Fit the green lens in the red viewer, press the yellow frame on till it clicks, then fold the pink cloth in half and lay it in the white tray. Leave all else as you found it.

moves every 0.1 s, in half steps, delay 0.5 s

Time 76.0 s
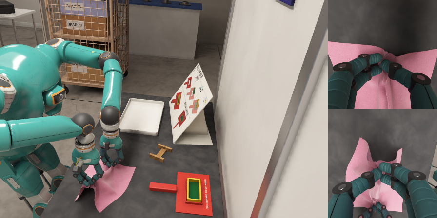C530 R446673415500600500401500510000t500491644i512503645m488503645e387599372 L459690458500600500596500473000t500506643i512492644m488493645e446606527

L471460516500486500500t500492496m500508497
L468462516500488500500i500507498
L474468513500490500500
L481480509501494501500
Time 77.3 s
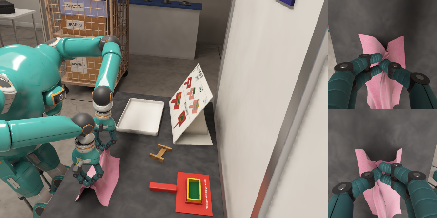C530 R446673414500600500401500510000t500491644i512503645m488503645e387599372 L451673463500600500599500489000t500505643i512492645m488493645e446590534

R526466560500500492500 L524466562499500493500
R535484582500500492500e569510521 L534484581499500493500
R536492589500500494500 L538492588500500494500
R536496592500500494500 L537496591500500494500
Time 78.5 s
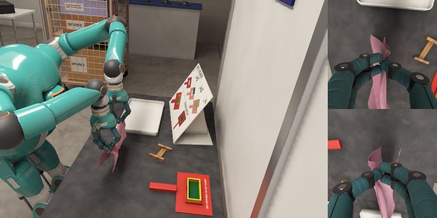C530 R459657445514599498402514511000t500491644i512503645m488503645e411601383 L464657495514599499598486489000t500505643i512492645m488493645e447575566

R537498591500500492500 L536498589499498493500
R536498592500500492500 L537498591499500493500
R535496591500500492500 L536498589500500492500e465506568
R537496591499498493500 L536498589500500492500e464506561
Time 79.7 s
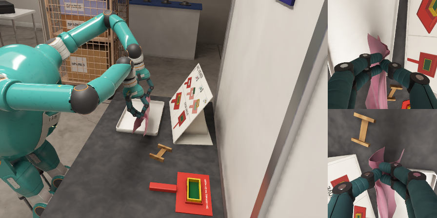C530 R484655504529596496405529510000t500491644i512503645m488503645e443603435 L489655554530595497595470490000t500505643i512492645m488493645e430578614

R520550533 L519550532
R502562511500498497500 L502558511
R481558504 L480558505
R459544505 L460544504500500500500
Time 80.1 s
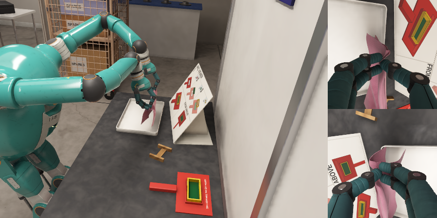C530 R492655523534594496407535510000t500491644i512503645m488503645e444603456 L497655573535594496593465490000t500505643i512492645m488493645e423582624

R443526506501500501500 L445528505
R437518506 L437518506500500503500
R436518505 L435518506
R442526505500500503500 L440526506
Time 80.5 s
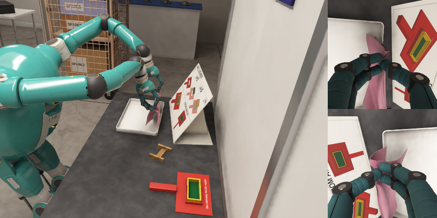C530 R496664532537593496408537510000t500491644i512503645m488503645e443609467 L501664582537593497592463491000t500505643i512492645m488493645e422585626

R447534505 L447534505500500503500
R457542507501500504500 L457540504
R469546504 L467546503500500503500e498508504
R474546502500500503500 L474546502e506508500
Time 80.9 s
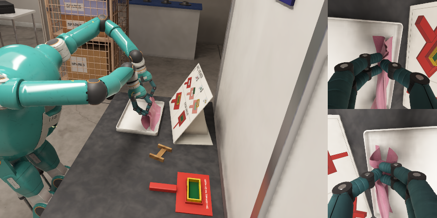C530 R485671533537593496408537510000t500491644i512503645m488503645e443612464 L490671583536593497593463491000t500505643i512492645m488493645e417587630

R480542502500500503500 L480542502500500503500e510506496
R487530501 L487530501
R493514501
L499500499
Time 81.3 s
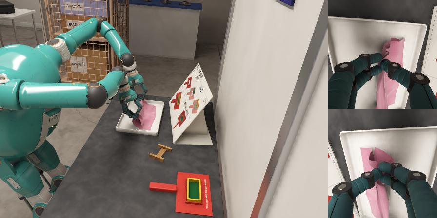C530 R474678535536593497407536510000t500491644i512503645m488503645e443616463 L479678584535594497593465491000t500505643i512492645m488493645e412589634

R500500500
hold
hold
hold
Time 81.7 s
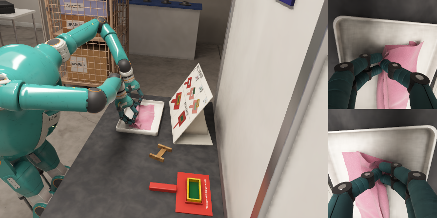C530 R469687535534594497406534510000t500491644i512503645m488503645e443621464 L474687585534594497594466491000t500505643i512492645m488493645e414591633

hold
hold
hold
R496498501501500507500 L494498503501500507500
R489496502501500513500 L489496502501502513500
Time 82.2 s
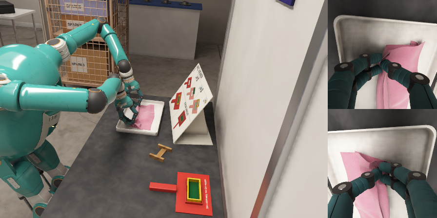C530 R469687535534594497406534510000t500491644i512503645m488503645e443621464 L474687585534594497594466491000t500505643i512492645m488493645e414591634

R487494501501500516500 L486496502502502514500
R484494501502500517500 L486496502504500516500
R487496501502502517500 L486496502502500517500
R489496500501500516500 L486494502502500517500
R487496501501500516500 L486496502502500517500
R487496501501500516500 L486496502501500516500
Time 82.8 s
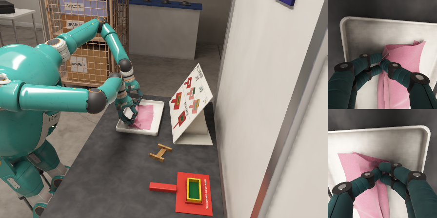C530 R468687535528596497405528510000t500491644i512503645m488503645e443621463 L472687585528596497595472490000t500505643i512492645m488493645e414590633

R493498501501500510500
hold
hold
hold
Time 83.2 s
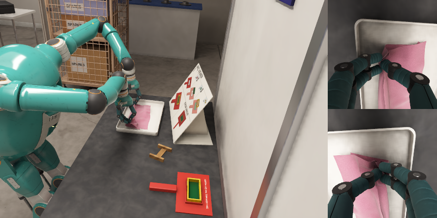C530 R465686535516599498402516510000t500491644i512503645m488503645e443622463 L469686586516599499598484489000t500505643i512492645m488493645e415590632

R499482499499500499500 L501482499
R499464499 L503464500500500497500
R500452500499500496500 L503450500
R499448501499500496500 L501448499500500497500
R496444501499500496500 L500446500500502497500
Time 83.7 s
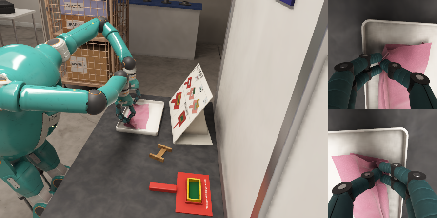C530 R463685536510599499401510511000t500491644i512503645m488503645e442622463 L467686586511599499599489489000t500505643i512492645m488493645e416589632

R493444501499500496500 L497444500499502496500
R489442500499500496500 L493442501499500496500
R487442501500500497500 L487442501500500497500
R489452502500500497500 L489452500500500497500
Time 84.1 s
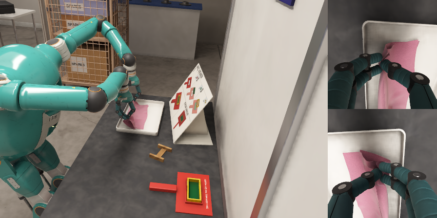C530 R463679535512599498401512511000t500491644i512503645m488503645e443618463 L468679586512599499599488490000t500505643i512492645m488493645e413588633

R490466501500500497500 L492464500500500497500
R494480500 L496480501
R500494500
hold
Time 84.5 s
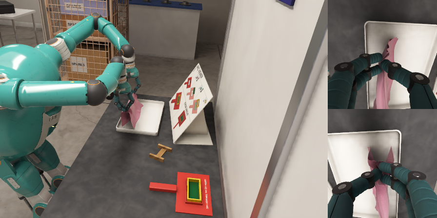C530 R461667536515599498402515510000t500491644i512503645m488503645e443611463 L467667586515599498598485489000t500505643i512492645m488493645e406586636

hold
hold
hold
R501518499500500497500 L501518499500500497500
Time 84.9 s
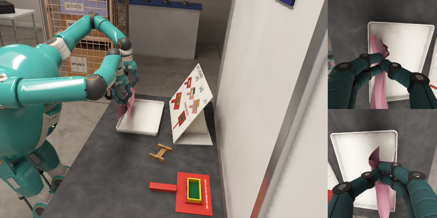C530 R459659536517598498402517510000t500491644i512503645m488503645e443607463 L465659586517599498598483489000t500505643i512492645m488493645e402586637

R506536500500500494500 L504536499499498496500
R516542499500500494500 L514544498497498494500
R528538498500500494500 L528538498499500493500e523498490
R541530495500500494500 L541528497500500494500e535492482
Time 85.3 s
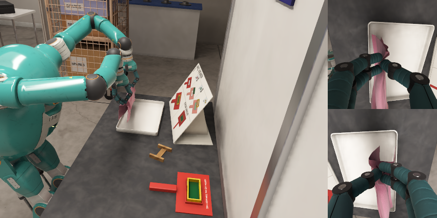C530 R460659536517599498402517510000t500491644i512503645m488503645e443607463 L465659586517599498598483489000t500505643i512492645m488493645e402586637

R551522494 L551520494
R555518492499500496500 L554520494499500496500
R554520494 L555520495
R550522495500500497500 L551522496500500497500
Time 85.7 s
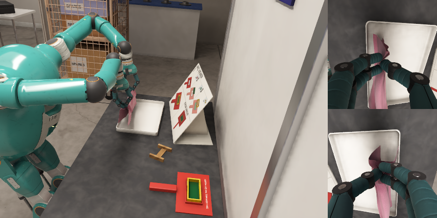C530 R461665536520598498403520510000t500491644i512503645m488503645e443610463 L467665586520598498598480490000t500505643i512492645m488493645e404587637

R548524496500500497500 L548524493500500497500
R547526495 L547526495500500497500
R546528493500500497500 L545528496
R543530496500500497500 L543530496500500497500e536510475
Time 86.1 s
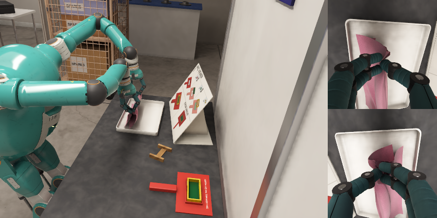C530 R472670534523597497403523510000t500491644i512503645m488503645e443612463 L477670584523597498597477490000t500505643i512492645m488493645e412586633

R538530497500500497500 L537530496e532506476
R533532497 L533530497
R527530497 L528532498
R521532497 L523532498
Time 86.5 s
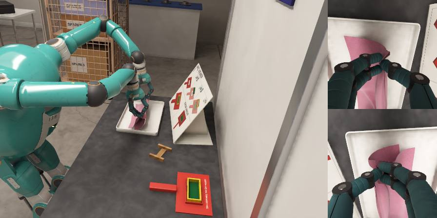C530 R482675533524597497404524510000t500491644i512503645m488503645e443615465 L488675583524597497596476490000t500505643i512492645m488493645e421587628

R520526498 L520526498
R511516500 L510516499
L503504500499500499500
R500500500
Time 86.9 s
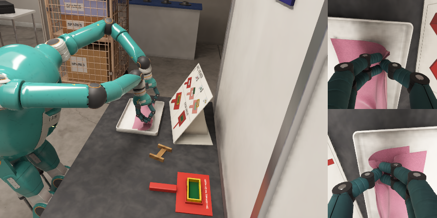C530 R491682533525597497404526510000t500491644i512503645m488503645e442618468 L496682583525597497596475490000t500505643i512492645m488493645e428589622

hold
hold
hold
Rt500518490i500488493m500486492 Lt500492496i500506497m500508497
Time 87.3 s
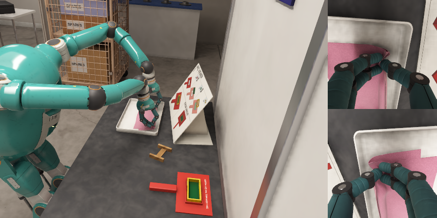C530 R495687532526597497404526510000t500491644i512503644m488503645e441621471 L500687582525597497596475490000t500505643i512492645m488493645e432593620

R500498500t500508496i500498498m500496497 L500498500t500501499i500499499m500500499
R500496500t500492500i500514501m500513500 L500496500t500514502i500489501m500488501
R500494500t500483502i500522502m500522501 L500494500t500521502i500483501m500482501
R500490500t500480503i500523503m500524502 L501492499t500519502i500484502m500482501
R501486499t500487502i500514502m500515502 L501488499m500489501
R503480500t500495500 L503480500
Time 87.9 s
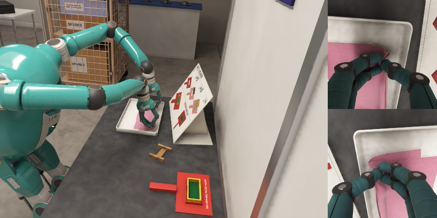C530 R495687532526597497404526510000t500491644i512503644m488503645e441622471 L500687582526597497596474490000t500505643i512492645m488493646e432593620

R503472500i500501500m500501500 L503472500
R503464500t500501500 L500464500
R500460500 L499460499501500501500
R493456501500500506500 L493456501503500506500
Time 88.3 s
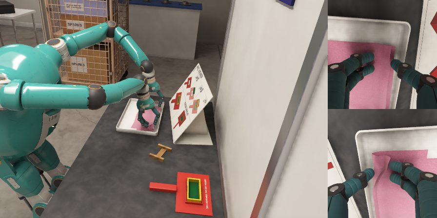C530 R495686532526597497404526510031t500475646i512523647m488523646e441621470 L500686582526597497596474490030t500524645i512477646m488477646e431592620

R482454501501500510500 L484452504501500510500
R465452497501500516500 L467452509501500516500
R451454497501500518500 L451456512502500517500
R452464495502500517500 L453464514502500517500
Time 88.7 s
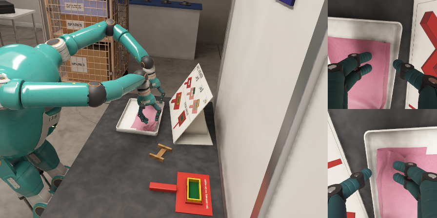C530 R495679532526597497404526510035t500473645i512525647m488526647e441618470 L500679582526597497596474490035t500527645i512474647m488475647e430590621

R462478497502500511500 L464478511501500513500e481486509
R482490498 L481490506
R494496500500500503500
L500498500
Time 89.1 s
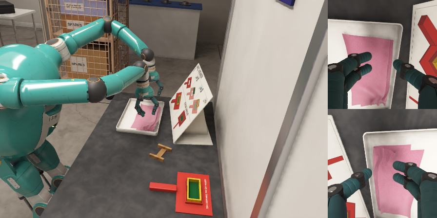C530 R489669532518598498402518510035t500474646i512525647m488526647e442612469 L495669583517598498598483490035t500527645i512474647m488474647e427587622

hold
R497500500t500496500i500504500m500504500 L497500500t500504500i500496500m500496500
R480496499500500497500t500487500i500512500m500512500 L480494505501500499500t500512500i500488500m500487500
R460488498499500496500t500483500i500517500m500517500 L461488511500500497500t500517500i500483500m500483500
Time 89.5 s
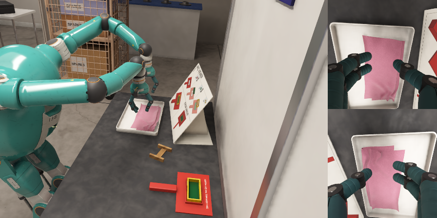C530 R483665531511599499401511511035t500474646i512525647m488526647e443611465 L488665585511599499599489490035t500527645i512474647m488474647e423584625

R439482499499500493500t500486500 L443482515499500493500
R428478499499500493500 L431478517499500490500
R424476497499500493500 L427476518499500493500
R428478496499500493500 L430478518499500493500
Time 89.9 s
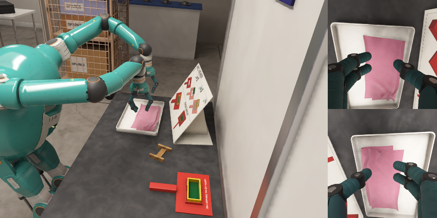C530 R482665531511599499401511511038t500472646i512527647m488527647e443610465 L488665585511599499599489490039t500529645i512473647m488473647e422584625

R442484496500500494500 L444484513
R460488498499500496500 L460488510500500497500
R479494501 L480494505
hold
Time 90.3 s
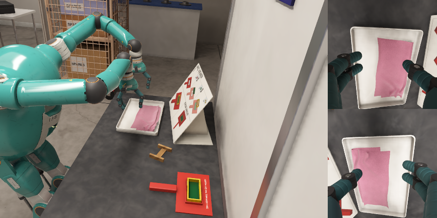C530 R469661531516599498402516510068t500457646i512542647m488542647e444608460 L475661589516599499598483490069t500544645i512458647m488458647e410584633

hold
hold
hold
hold
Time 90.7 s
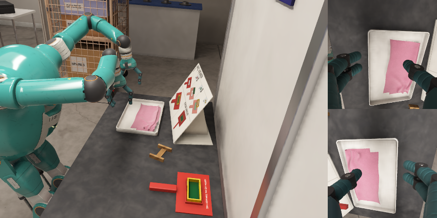C530 R458657530521598498403521510070t500456646i512543647m488543647e444606457 L464657592520598498597480490070t500544645i512457647m488457647e397587640

hold
hold
hold
hold
